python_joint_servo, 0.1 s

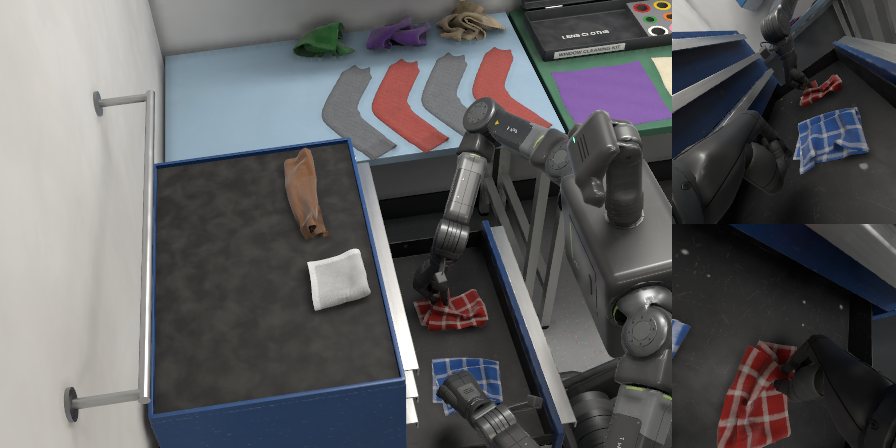R joints 54 68 -85 125 39 -70 90, 325 -270 606, -37 15 -92, 85 -34 -40, 0, tips 15 37 125, 17 51 126, 6 43 67, -10 40 60, -21 40 54. L joints 54 52 -87 118 58 -17 -11, 349 33 654, 9 -36 -93, -25 89 -37, 0, tips 21 -44 81, 17 -47 124, 6 -44 74, -10 -40 66, -22 -39 60. Torso joints 174. Base. Camera 649 1051 2286, -5 -70 -72, -99 13 -6
right.servo_j([0.945, 1.179, -1.484, 2.173, 0.675, -1.217, 1.566])
right.gripper.move(0.000)
right.move_thumb(0.015, 0.037, 0.125)
right.move_index(0.017, 0.051, 0.126)
right.move_middle(0.006, 0.043, 0.067)
right.move_ring(-0.010, 0.040, 0.060)
right.move_little(-0.021, 0.040, 0.054)
left.servo_j([0.935, 0.908, -1.513, 2.065, 1.017, -0.290, -0.193])
left.gripper.move(0.000)
left.move_thumb(0.021, -0.044, 0.081)
left.move_index(0.017, -0.047, 0.124)
left.move_middle(0.006, -0.044, 0.074)
left.move_ring(-0.010, -0.040, 0.066)
left.move_little(-0.022, -0.039, 0.060)
torso.move(0.174)
base.move(0.000, 0.000, 0.000)

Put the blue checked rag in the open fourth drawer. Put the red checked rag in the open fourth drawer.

right.servo_j([0.945, 1.181, -1.483, 2.177, 0.676, -1.219, 1.566])
right.gripper.move(0.001)
right.move_thumb(0.017, 0.055, 0.119)
right.move_index(0.020, 0.036, 0.120)
right.move_middle(0.006, 0.043, 0.064)
right.move_ring(-0.010, 0.041, 0.058)
right.move_little(-0.021, 0.041, 0.052)
left.move_thumb(0.021, -0.045, 0.080)
left.move_index(0.017, -0.048, 0.125)
left.move_middle(0.006, -0.044, 0.075)
